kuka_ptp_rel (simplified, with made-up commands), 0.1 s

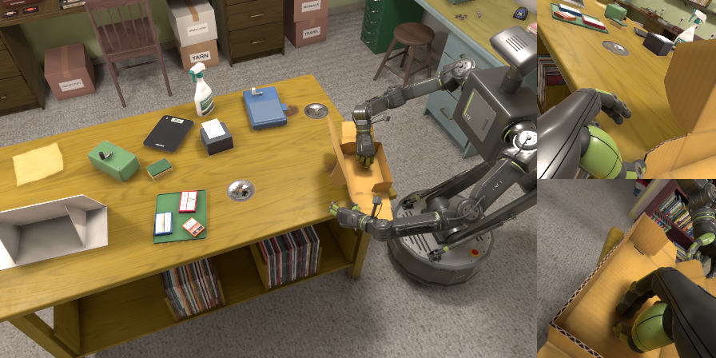R joints 46 27 -40 91 74 -84 -44, 482 -83 777, 2 0 -100, 8 100 0, 8, tips 17 35 124, 23 57 124, 6 58 124, -10 41 62, -21 40 56. L joints 59 25 -49 40 118 -55 -11, 652 130 799, -18 -84 -50, -98 21 -1, 59, tips 15 -12 124, 23 -86 125, 6 -85 125, -10 -40 66, -22 -39 59. Torso joints 312. Base. Camera 1104 1045 2125, -11 -64 -76, -98 20 -3

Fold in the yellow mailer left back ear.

R: GRIP(0.0)
R: SET_thumb({thumb_x 0.0, thumb_y 3.2, thumb_z -0.9})
R: SET_index({index_x -0.1, index_y -1.7, index_z -0.2})
R: SET_middle({middle_x 0.0, middle_y -1.5, middle_z -0.5})
R: SET_ring({ring_x 0.0, ring_y -0.1, ring_z -2.3})
R: SET_little({little_x -0.4, little_y 0.5, little_z -1.5})
L: PTP_REL {A1 0.00, A2 0.05, A3 0.11, A4 -0.03, A5 0.33, A6 -3.39, A7 -1.62}
L: GRIP(62.9)
